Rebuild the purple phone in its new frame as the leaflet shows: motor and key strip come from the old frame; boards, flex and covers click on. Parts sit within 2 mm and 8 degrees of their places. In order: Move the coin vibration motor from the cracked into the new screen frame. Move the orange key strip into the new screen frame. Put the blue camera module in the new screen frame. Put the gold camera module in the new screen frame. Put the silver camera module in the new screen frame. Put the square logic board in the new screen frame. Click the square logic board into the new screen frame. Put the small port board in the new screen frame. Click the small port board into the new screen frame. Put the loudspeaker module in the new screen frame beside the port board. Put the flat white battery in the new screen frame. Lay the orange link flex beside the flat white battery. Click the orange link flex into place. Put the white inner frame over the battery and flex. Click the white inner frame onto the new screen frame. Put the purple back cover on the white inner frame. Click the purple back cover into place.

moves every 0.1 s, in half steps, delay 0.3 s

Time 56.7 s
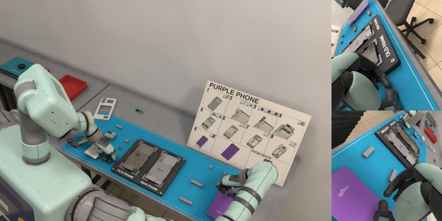C541 R570747426500600500416500553001t515529591i515550592m506536562e543719365 L457759472500600500406500533000t515471591i516454592m505463556e365727495

L539468503504502502500
L561478505506504501500
L576488506508504502500
L586492505510506503500
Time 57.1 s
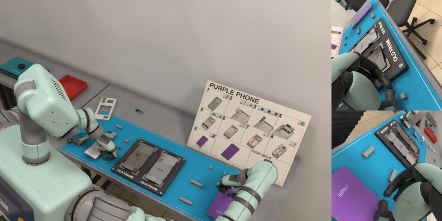C541 R569747426500600500416500553001t515529591i515550592m506536562e543719365 L460753472499600501406499533000t515471591i516454592m505463555e372724499

L592494506511506501500e600500494
L594496507511506501500
L592498506511506501500
L591498508511506501500
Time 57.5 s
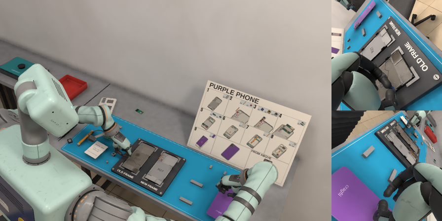C541 R570747426500600500416500553001t515529591i515550592m506536562e543719365 L478751474497600507407495537000t515471591i516454592m505463555e393723500

L587498507509504500500
L579500505509504500500
L565504505510504498500
L550508504507504499500
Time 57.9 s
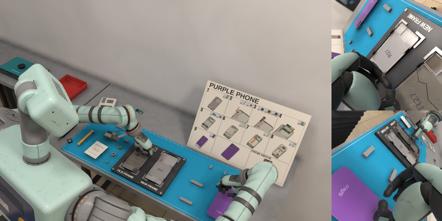C541 R570747426500600500416500553001t515529591i515550592m506536562e542719365 L499752476495599514409490541000t515471591i516454592m505463555e413720497

L532514503
L514518503
L502514501502500496500
hold
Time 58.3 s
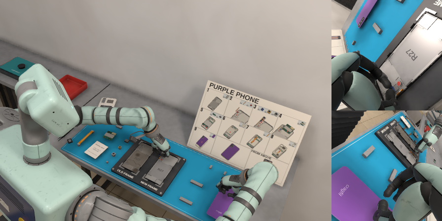C541 R570747426500600500416500553001t515529591i515550592m506536562e542719365 L512753477494598520411486543000t515471591i516454592m505463555e424717492

hold
L498496499500500500500
hold
R497496501
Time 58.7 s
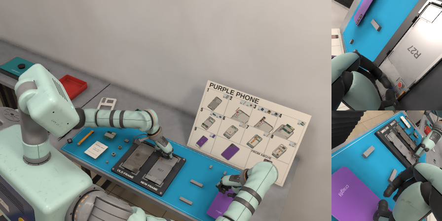C541 R570747426500600500416500553001t515529591i515550592m506536562e543719365 L514756477496598520410487543000t515471591i516454592m505463555e424719491

L496498498
L498502499497498501500
L497504501496496503500
L498504499497498501500
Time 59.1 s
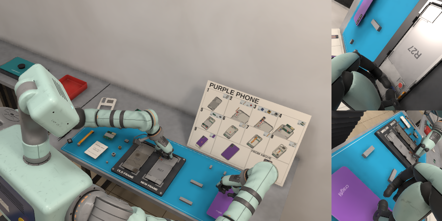C541 R570747426500600500416500553001t515529591i515550592m506536562e543719365 L514756477495598520410487543000t515471591i516454592m505463555e424718491

L498504499
hold
hold
L497498496
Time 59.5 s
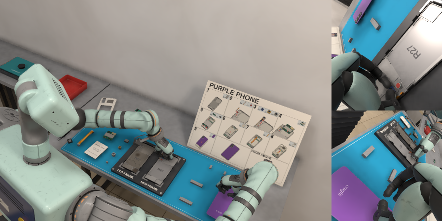C541 R570747426500600500416500553001t515529591i515550592m506536562e543719365 L514758477494598518410487542000t515471591i516454592m505463555e424719490

hold
hold
hold
Lt500498499i500502499
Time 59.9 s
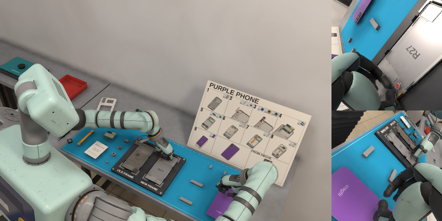C541 R570747426500600500416500553001t515529591i515550592m506536562e543719365 L514758477494598518410487542000t515471591i516455592m505463555e424719490

Lt500499500i500501500
Lt500501500i500499500
Lt500502500i500498500
Lt500503500i500497500
Lt500503500i499494500m500500502
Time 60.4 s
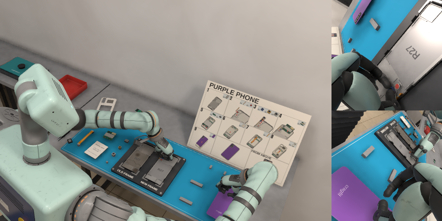C541 R570747426500600500416500553001t515529591i515550592m506536562e543719365 L514758476494598518410487542000t514471591i516455592m505463555e425719490

Lt500501500m500501504
Lm500500505
Lt500499500m500500505
L498494499m500500504
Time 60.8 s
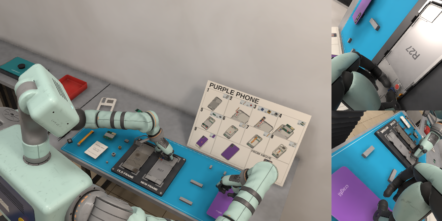C541 R570747426500600500416500553001t515529591i515550592m506536562e543719365 L514758476494598518410487542005t514474591i515450592m505463556e425719490

L498488499m500500502
L496482500m500500501
L496482500m500500501
hold
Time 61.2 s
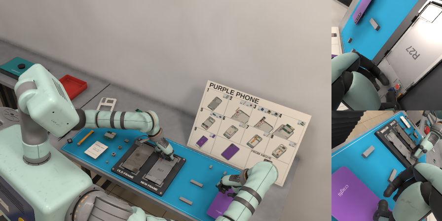C541 R570747426500600500416500553001t515529591i515550592m506536562e543719365 L514758476494598518410487542005t514473591i515448592m505464561e425719490

hold
hold
L498504499
L498510499
